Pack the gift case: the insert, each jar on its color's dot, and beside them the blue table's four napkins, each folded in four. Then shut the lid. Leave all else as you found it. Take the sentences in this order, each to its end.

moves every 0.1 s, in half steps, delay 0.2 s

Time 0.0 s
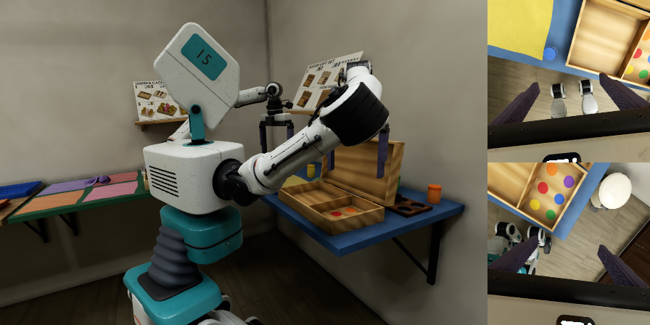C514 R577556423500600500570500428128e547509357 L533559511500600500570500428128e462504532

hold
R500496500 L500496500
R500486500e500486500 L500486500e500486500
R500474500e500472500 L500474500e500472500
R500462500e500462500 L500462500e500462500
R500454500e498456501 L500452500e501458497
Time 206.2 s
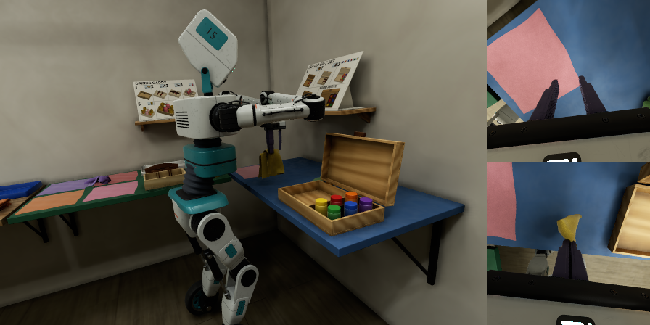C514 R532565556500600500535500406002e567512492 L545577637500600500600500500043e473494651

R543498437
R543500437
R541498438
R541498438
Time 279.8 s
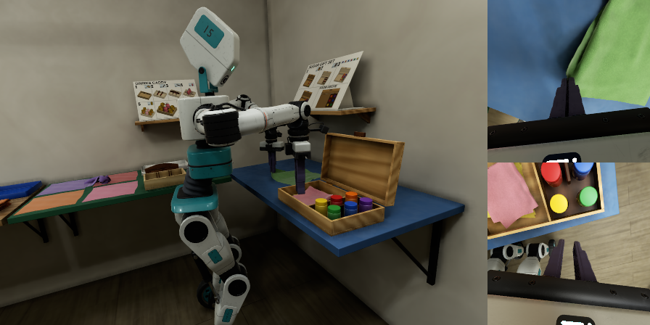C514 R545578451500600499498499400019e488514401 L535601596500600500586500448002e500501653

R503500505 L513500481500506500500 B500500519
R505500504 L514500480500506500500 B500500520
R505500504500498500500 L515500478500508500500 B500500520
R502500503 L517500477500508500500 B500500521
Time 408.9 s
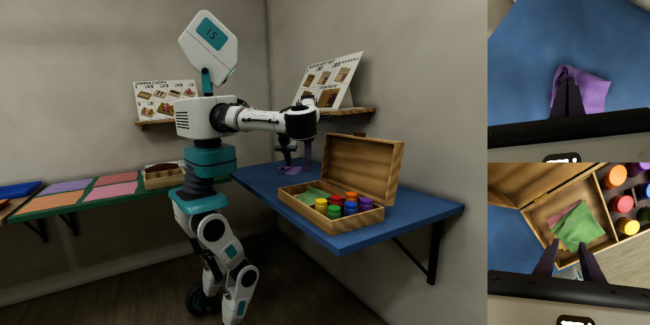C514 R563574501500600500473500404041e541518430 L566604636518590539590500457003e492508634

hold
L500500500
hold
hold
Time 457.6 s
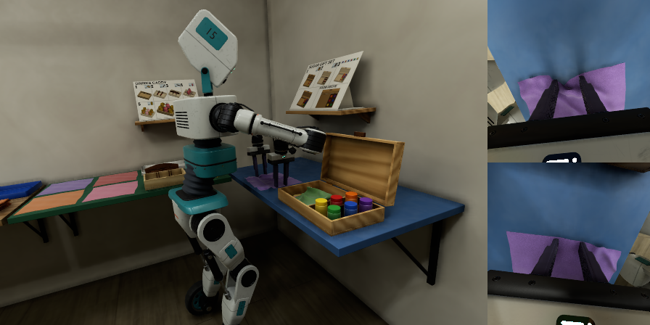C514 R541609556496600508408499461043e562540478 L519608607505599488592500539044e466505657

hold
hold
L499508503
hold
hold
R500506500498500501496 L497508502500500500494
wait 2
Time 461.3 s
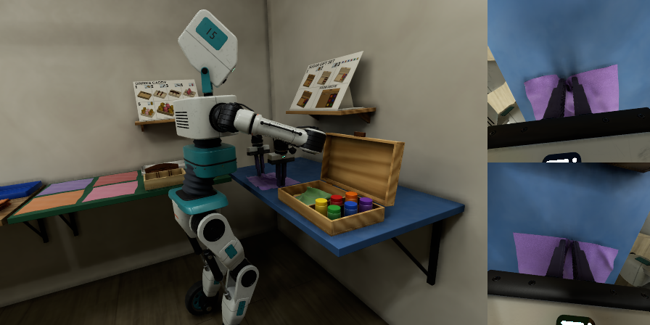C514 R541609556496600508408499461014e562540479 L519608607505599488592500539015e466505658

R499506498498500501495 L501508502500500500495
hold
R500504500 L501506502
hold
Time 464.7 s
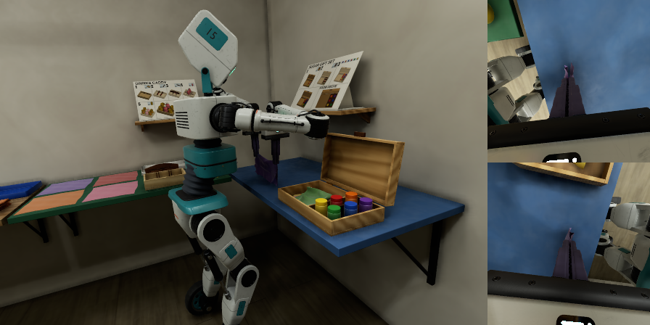C514 R534577551498600507408500461002e566526479 L513578602502600494592500539002e460487656

R475498475 L475498475
R480498481498500501500 L481500483500500500500
R486498487 L486500487
hold
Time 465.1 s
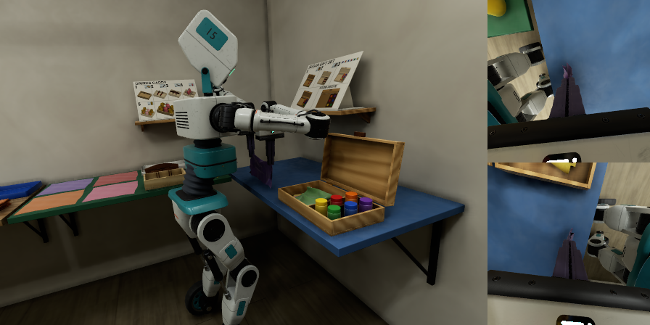C514 R528576544498600506408500461002e565526476 L506577595502600495592500539002e461485655

R499500498
L500500500
hold
hold
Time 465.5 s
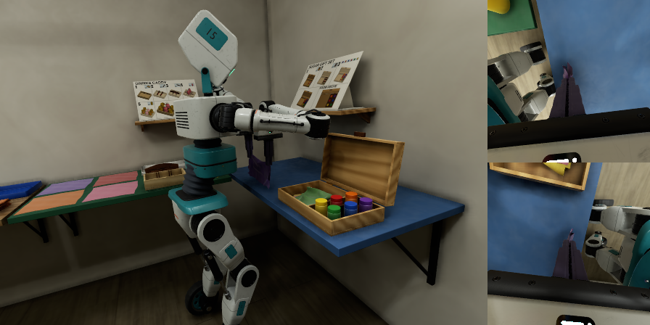C514 R526576542497600505408500461002e565526476 L505577593502600495592500539002e461485654

hold
hold
hold
hold
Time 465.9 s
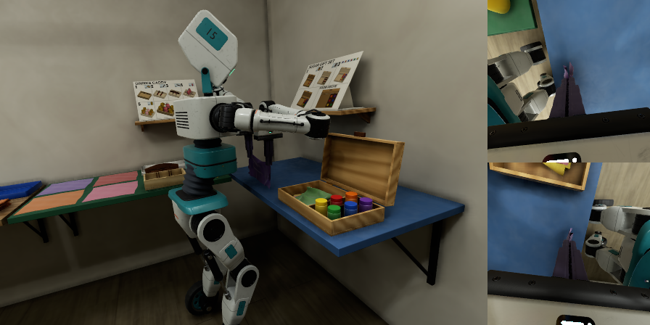C514 R526576542497600505408500461002e565526476 L504577593502600495592500539002e461485654

hold
hold
hold
hold
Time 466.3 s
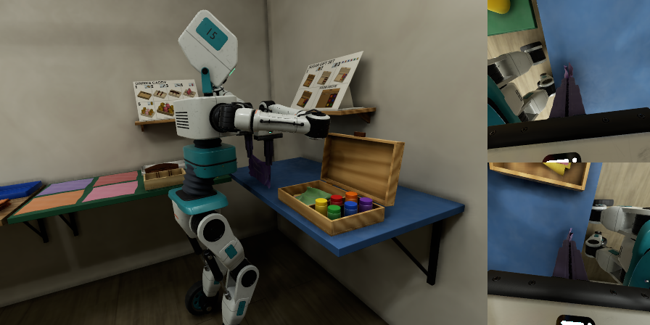C514 R526576542497600505408500461002e565526476 L504577593502600495592500539002e461485654

hold
hold
hold
R503506501 L503506501e504496495
R505512502 L506512503
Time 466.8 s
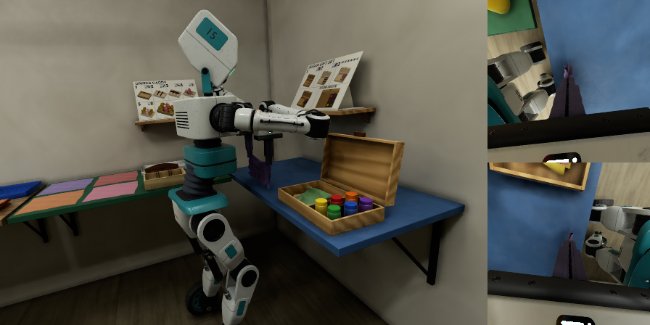C514 R526576542497600505408500461002e565526476 L504577593502600495592500539002e461485654

R508520502 L509520504
R515526506 L512526505
R522530506 L519528510
R528530509 L526530513
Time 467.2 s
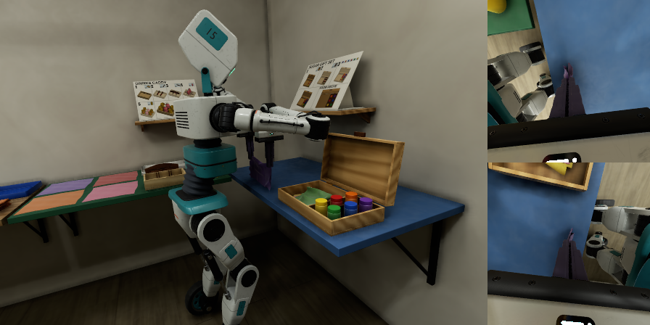C514 R527579543497600505408499461002e565527475 L506580594502600495592501539002e462485654

R533530514 L531528515
R536528514 L534526515
R536526514 L536526514
R536524514 L535526513
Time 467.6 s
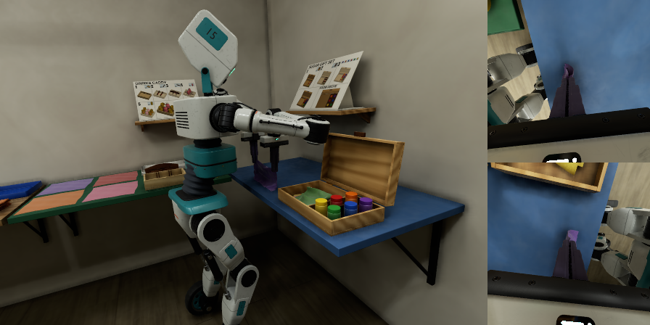C514 R534586545497600505408499461002e564530473 L512586597501600495592501539002e466489654

R536526514 L535526513
R536526514 L534526515
R534528515 L534528515
R532530516 L533530514
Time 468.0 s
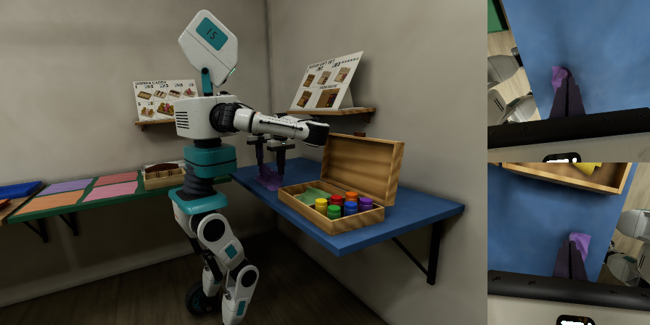C514 R542592548497600505408499461002e563532473 L519592600501600495592501539002e470494653

R531530515 L529532511
R532530512 L529532511e519516489
R532532512 L530532513
R530532513 L530530513
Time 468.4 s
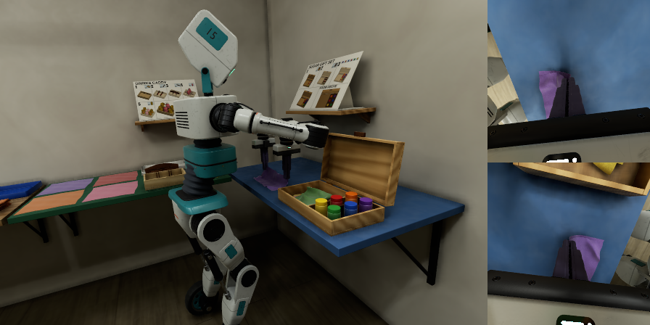C514 R549598552497600505408499461002e563535474 L526599603501600495592501539002e473499651

R526528510 L525528511
R521522509 L520524507
R513518507 L514518504
R508514502 L506514503
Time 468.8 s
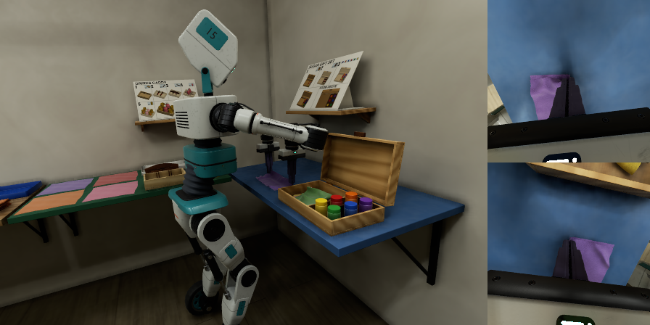C514 R555605554497600505408499461002e563537475 L532605605501600495592501539002e477503649

R504508503 L499512503
hold
R500500500
hold
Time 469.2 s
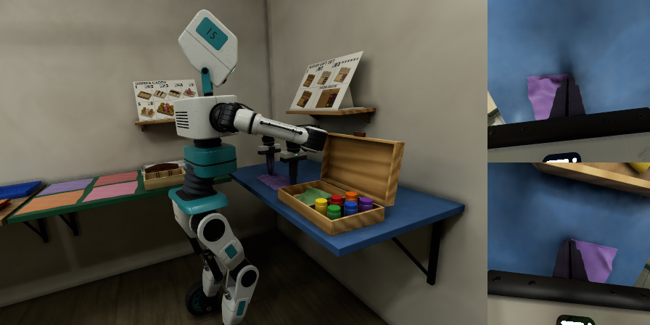C514 R557607555497600505408500461002e562538476 L534608606502600494592500539003e478506649

R500500500500500500518 L500500500500500500517
hold
hold
hold
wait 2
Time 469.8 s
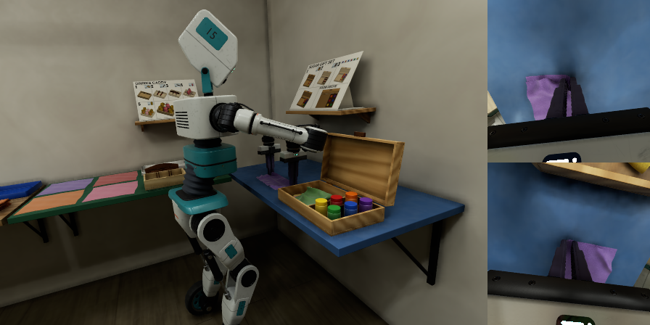C514 R557607555497600505408500461019e562538476 L533608606502600495592500539019e478506649

hold
R503500501 L504500503
R505500502 L506500503
R509500504 L509500504
R512498505 L511498503
R515498506 L514498504
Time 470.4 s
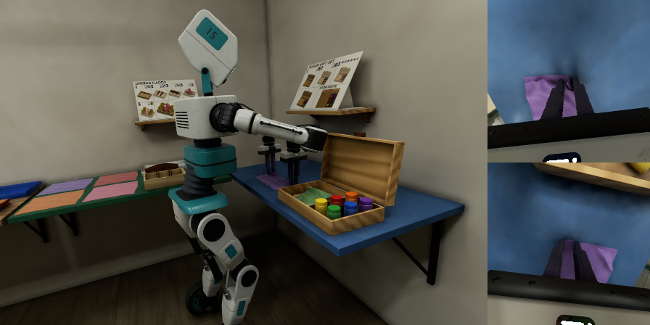C514 R557607555497600505408500461020e562538476 L534608606502600495592500539020e478506649

R517500506 L517500506
R518500508 L524500510
R518500508 L527500512
R517498506 L525498511
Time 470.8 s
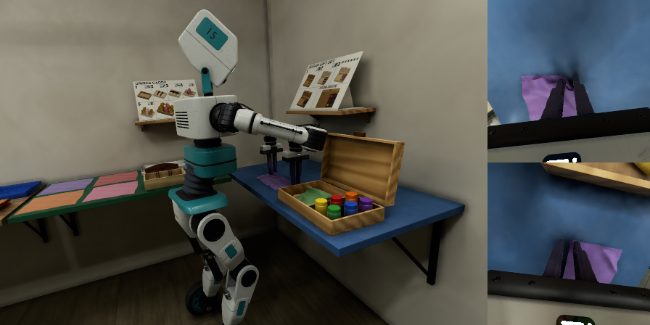C514 R560607556497600505408500461020e563538477 L537608607502600495592501539020e480507648

R517494506 L521494509
R512486505 L515486506
R507478505 L509478504
R504466503 L505466502
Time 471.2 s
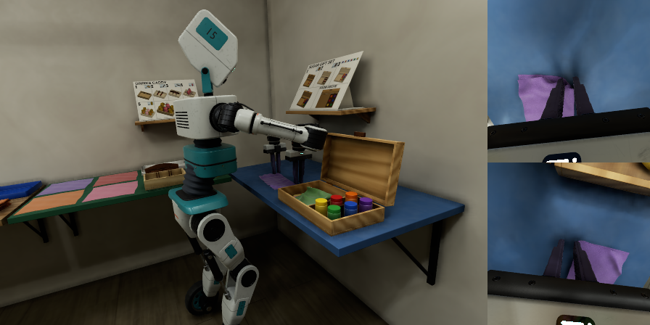C514 R564607558497600505408499461020e563537479 L543607610502600494592501539020e481508646

R500462500 L501462502
R499474498 L500474500
hold
hold
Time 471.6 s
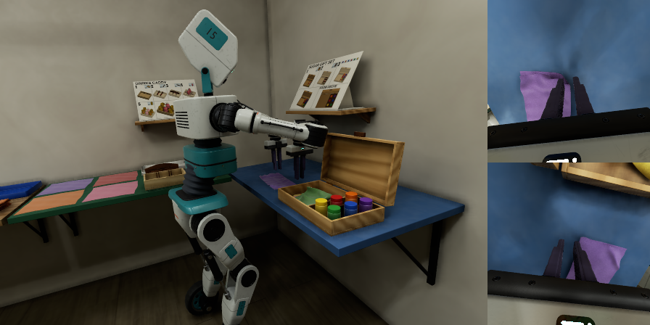C514 R565600558497600506408500461020e564534480 L544600610502600495592500539020e481505646

hold
hold
R498498501499496498500 L496496505503504501500
R495496503499490498500 L492490509503506501500
R490494503499484498500 L488482516500508500500
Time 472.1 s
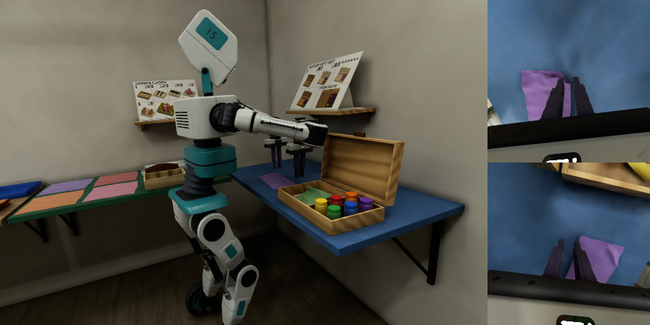C514 R565599558497600505408500461020e564534480 L544599610502600495592500539020e481504646

R487492505497478499500 L485476522501512502500
R485490506497472499500 L482470529503514501500
R484488504497468499500e505486513 L476466532504516500500
R481488504496468497500 L475464533504518503500e472474516
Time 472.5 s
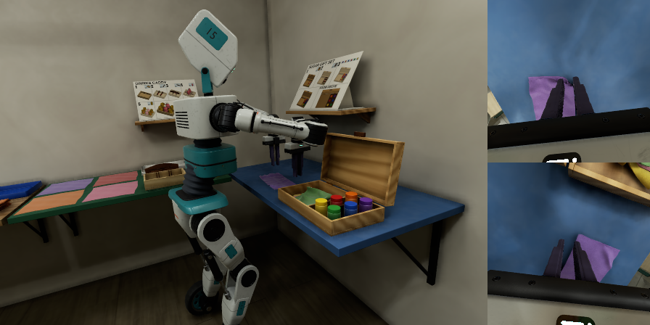C514 R563597559498600504414500448020e564533481 L541595614501600496595500531020e478502648

R481486506498466497500 L475464533504518503503e475472512
R480490509497466499500 L476466532503518501500
R478492510497466499506 L475470530503518501514
R478494514499466498500 L475474525501518502500
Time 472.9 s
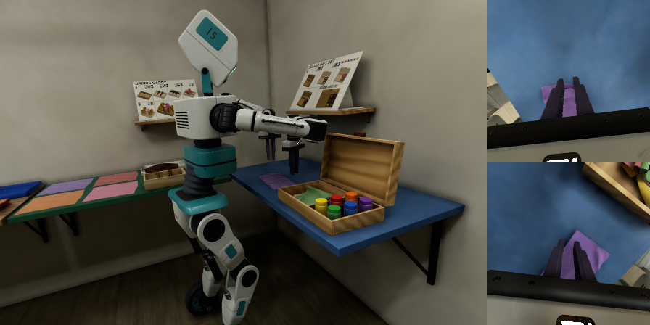C514 R559595560499600501430500428020e565531484 L535587621500600499598500519020e472497652

R478496517500466500511 L475476521501518502511
R477500520500466500500 L476478518501518502500
R473502522500466500505 L476478518500520500511
R473500522500468500500 L476478518500520500500
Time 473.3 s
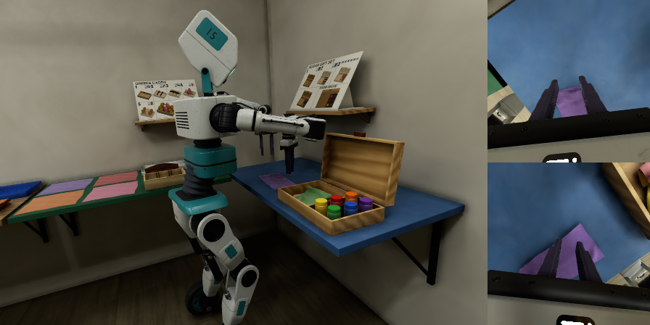C514 R554593564500600500451500413031e566530488 L530581627500600500600500505045e465494656

R476498523500468500505 L476480518501518502511
R476500523500466500500 L478480517501518502500
R475500521500466500505 L477480515500520500511
R475500521500466500500 L475480516500520500500
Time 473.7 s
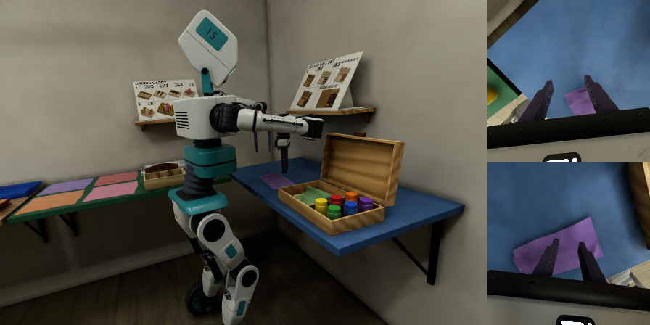C514 R548594568500600500475500403040e565530494 L525577631500600500599500490067e458493659

R475500521500466500504 L476480518500518500511
R476502523500466500500 L476480518500518500500
R476504523500466500500 L475480516501518502508
R478508522500472500500 L478482514501516502500
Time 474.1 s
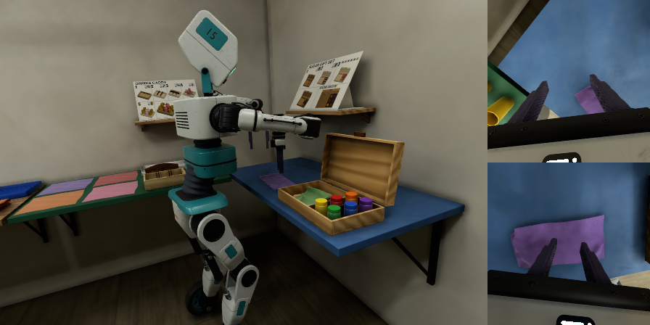C514 R543594573500600500501500400049e565530501 L520572634500600500597500475089e451492661

R481510520500478500500 L484486512498514501503
R486510515501482502500 L487490510498510501500
R490508510501488502500 L492494507500506500500
R494504506500494500500 L497496502
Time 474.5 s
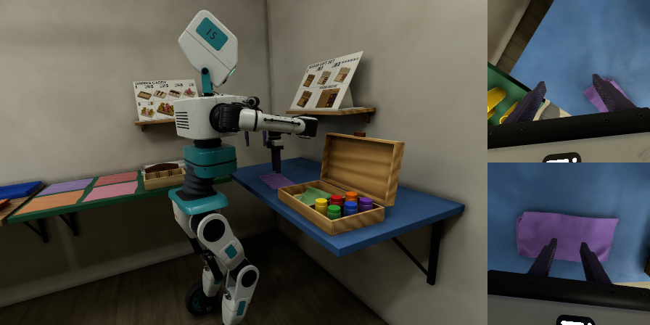C514 R538595578500600500521500402049e563530507 L515569637500600500593500464100e446492663

hold
hold
hold
R500506500
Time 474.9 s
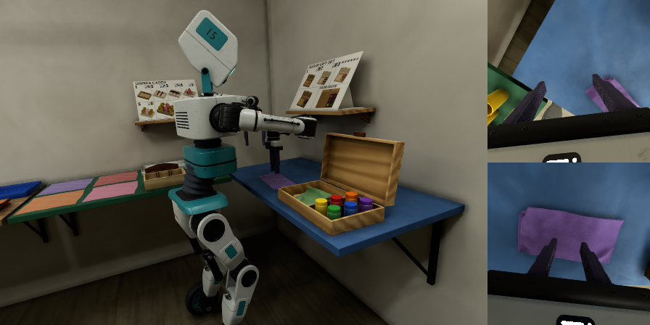C514 R537596579500600500525500403049e563531508 L514568638500600500593500462100e444492663

R500512500
R500520500
R502524499
R502528499
R500528500
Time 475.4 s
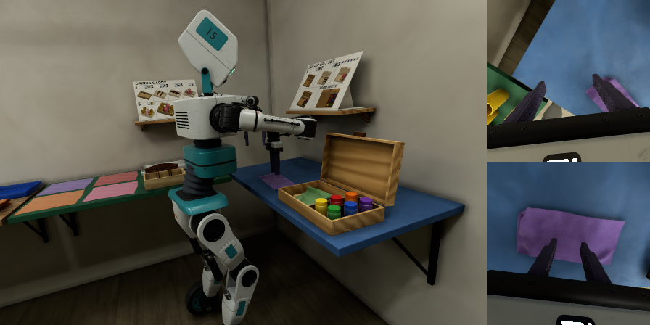C514 R537599579500600500525500403049e562532508 L514568638500600500593500462100e444492663

R500522500
R500514500
hold
R500502500
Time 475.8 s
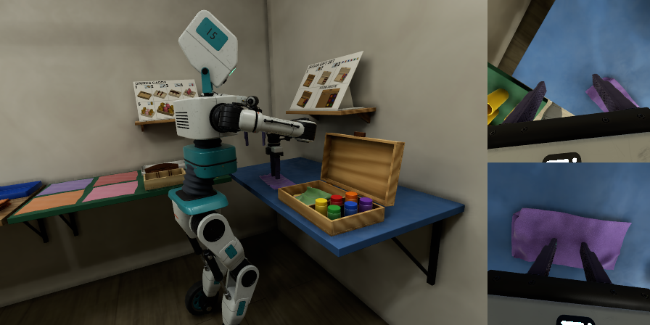C514 R537604579500600500525500403049e562534508 L514568638500600500593500463100e444492663

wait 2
R500502500
R500506500
R500508500
R500506500
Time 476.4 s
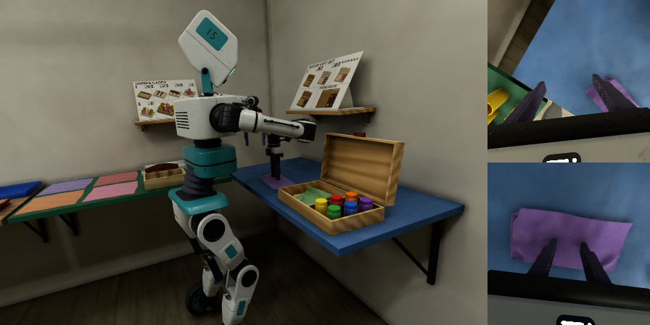C514 R537605579500600500525500403049e562535508 L514568638500600500593500462100e444492663

R500504500
R500504500
hold
R500502500
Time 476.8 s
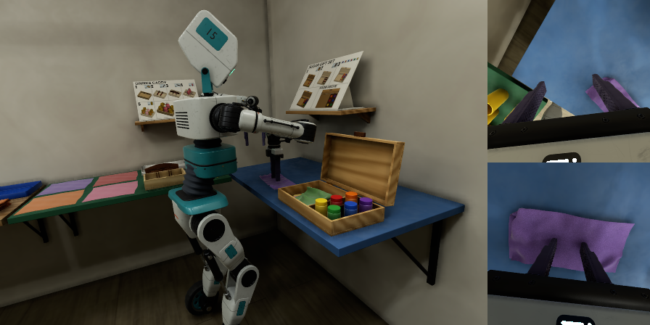C514 R537607579500600500525500403049e562535508 L514568638500600500593500462100e444492663

R500504500
R500504500
R500504500
R500504500
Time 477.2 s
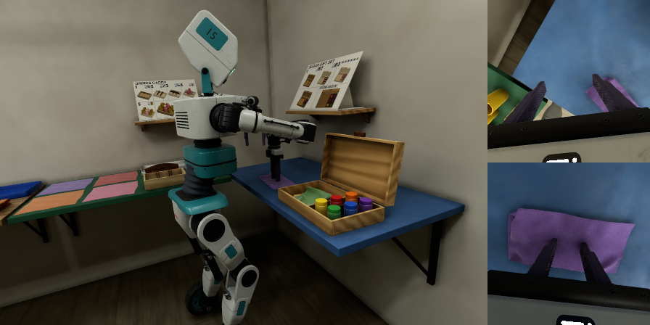C514 R537607579500600500525500403049e561536508 L514568638500600500593500462100e444492663

R500506500
R500506500
hold
R500502500
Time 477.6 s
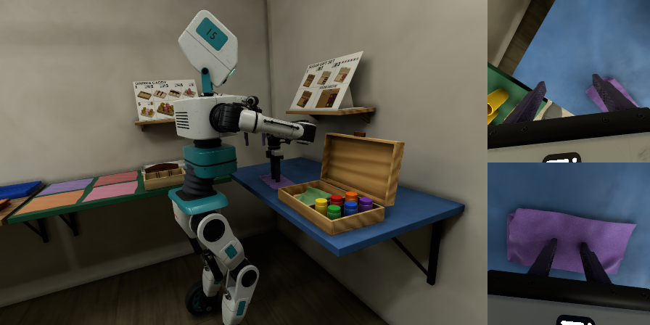C514 R537608579500600500525500403049e561536508 L514568638500600500593500463100e444492663

R500504500500500500495
R500506500
R500506500500500500495
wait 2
R500508500
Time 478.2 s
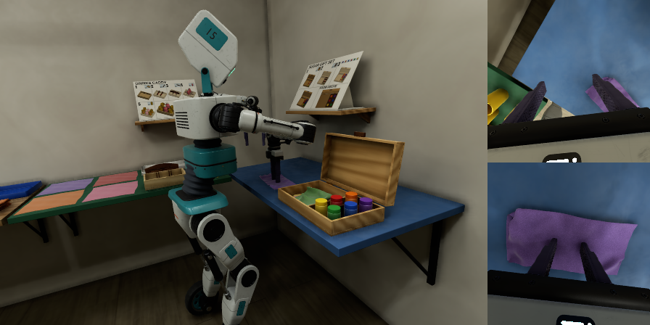C514 R537609579500600500525500403046e561536508 L514568638500600500593500462100e444492663

R500508500500500500496
R500506500
hold
hold
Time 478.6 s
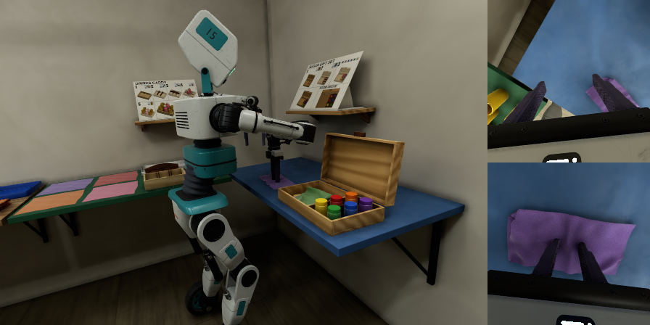C514 R537609579500600500525500403041e561536508 L514568638500600500593500463100e444492663

R499508498498500501495
hold
hold
R501508497500500500500
R501508497500500500496
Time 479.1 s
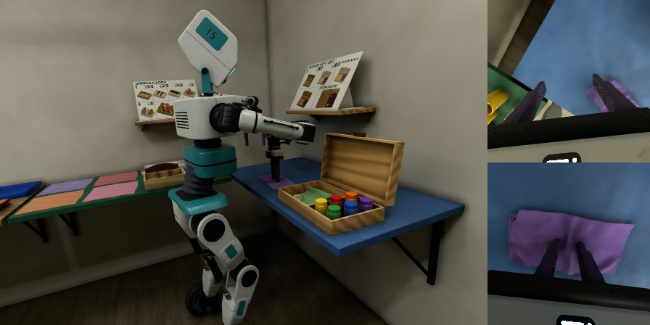C514 R537609579500600500525500403036e561536508 L514568638500600500593500463100e444492663

hold
hold
hold
R499506498500500500496
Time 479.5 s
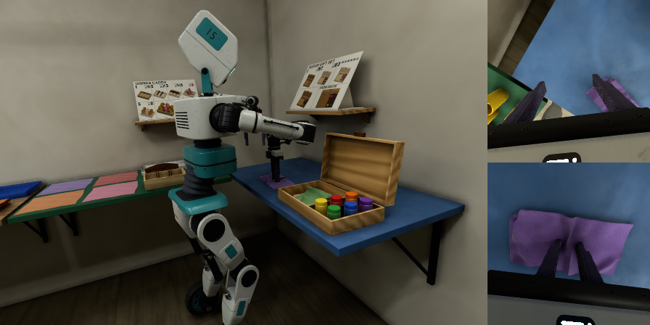C514 R537609579500600500525500403033e561536508 L514568638500600500593500462100e444492663

hold
R500508500
hold
R499508498498500501495
hold
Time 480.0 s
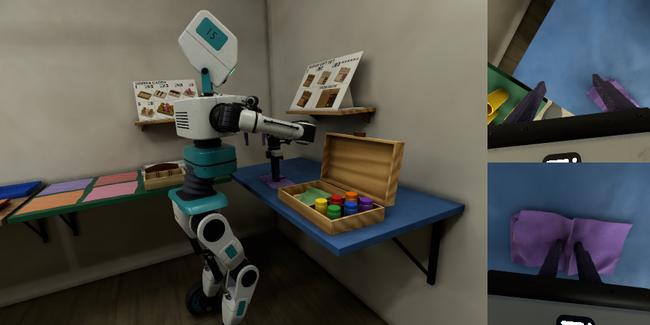C514 R537609579500600500525500403029e561536508 L514568638500600500593500462100e444492663

hold
hold
R501508497500500500496
hold
hold
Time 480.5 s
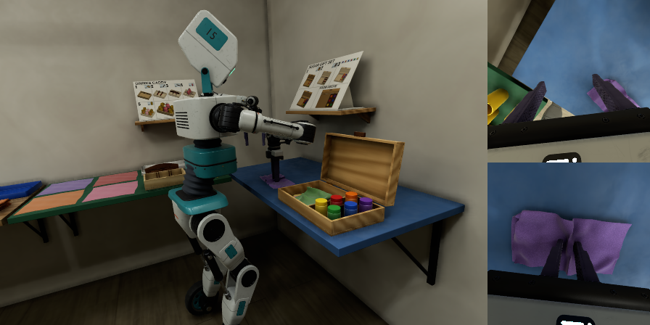C514 R537609579500600500525500403025e561536508 L514568638500600500593500462100e444492663

hold
R499508498498500501496
hold
hold
